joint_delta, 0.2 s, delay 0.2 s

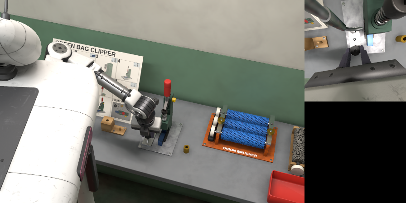R joints -8 96 109 124 -68 -77 68, 548 -311 67, 29 -4 -96, -14 -99 0, 28. Torso joints 654. Base. Camera -556 -386 1291, 73 4 -69, 6 -100 1

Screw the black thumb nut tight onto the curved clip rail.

R498496506503515503489472 B500500500
